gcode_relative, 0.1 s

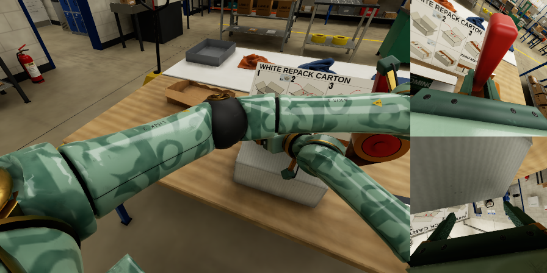R 624 196 196, 56 74 -36, -80 60 -2, 108. L 702 -16 306, 87 12 -49, 27 -93 24, 22. Base. Head 38 41. Camera 137 53 574, 59 46 -66, 61 -79 0

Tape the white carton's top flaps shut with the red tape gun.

T2 G91 G1 X0.3 Y-2.9 Z-2.5 A1.1 B-0.1 C0.0 S0.0
